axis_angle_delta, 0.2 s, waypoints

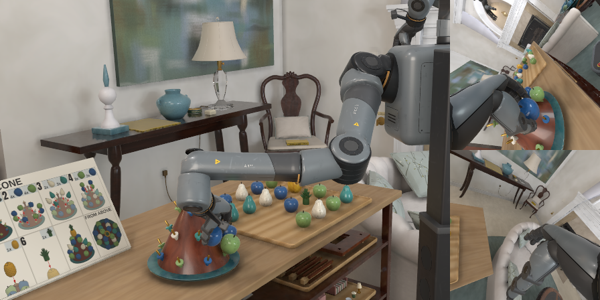R 544 -64 506, 0 0 -100, 100 0 0, 96, tips 17 -13 122, 29 106 123, 6 107 125, -18 107 121. L -57 627 140, 42 19 -89, -77 59 -24, 43, tips 17 -14 124, 26 -74 125, 6 -73 125, -14 -42 56. Base. Camera -1316 632 645, 97 -3 -23, -4 -100 -4

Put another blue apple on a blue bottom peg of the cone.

right position: 0.1 0.0 0.0
left position: 0.0 0.2 -2.1; rotation: 0.64 -0.39 -0.67 1.0; gripper: 2.8; thumb: 0.1 -1.7 -0.3; index: -0.1 0.7 -0.1; middle: 0.0 0.9 -0.3; ring: 0.0 0.0 0.0
base: 0.0 0.0 0.0
